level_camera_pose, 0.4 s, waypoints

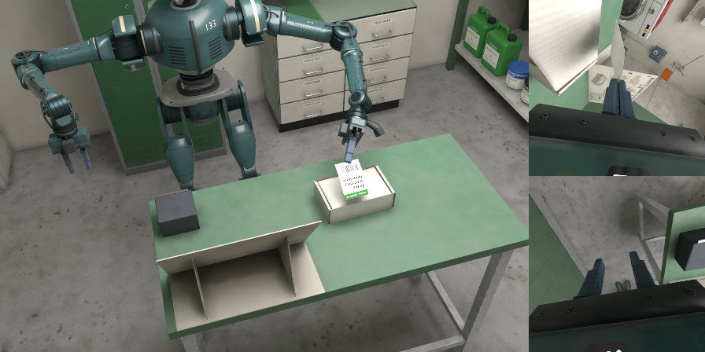R -640 1108 1195, 5 98 -17, 96 0 27, 40. L 185 1133 1201, -27 36 -89, 14 -90 -41, 0. Base. Camera 2122, -4 70 71, 100 6 0
R340777549505598483596500527040 L546783550473536411514410459000 B500500500

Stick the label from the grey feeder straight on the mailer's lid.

L546791554473537411515411458003
